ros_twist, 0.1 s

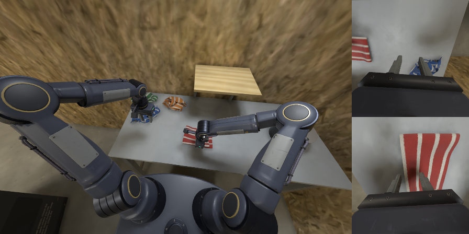R 399 -83 30, 15 0 -99, 99 -4 15, 49. L 428 237 182, 0 0 -100, 9 100 0, 45. Base. Head 8 52. Camera 47 11 730, 61 9 -79, 14 -99 0

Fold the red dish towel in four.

right_twist: {linear: {x: 0.000, y: -0.001, z: -0.024}, angular: {x: 0.00, y: 0.00, z: 0.00}}
right_gripper: {position: 0.049}
left_twist: {linear: {x: 0.000, y: 0.000, z: 0.000}, angular: {x: 0.00, y: 0.00, z: 0.00}}
left_gripper: {position: 0.045}
cmd_vel: {linear: {x: 0.000, y: 0.000}, angular: {z: 0.00}}
head: {pan: 0.00, tilt: 0.00}
